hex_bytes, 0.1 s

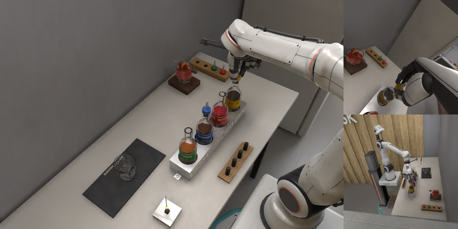R 224 691 811, 2 100 4, 47 -4 88, 17, tips 21 49 176, 34 85 177, 8 89 176, -14 60 79, -31 60 72. Base. Camera 916, -2 74 67, 100 3 0

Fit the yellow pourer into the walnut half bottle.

8018027E6800800800FC6800800800800800800800800800800800800800800800800800800
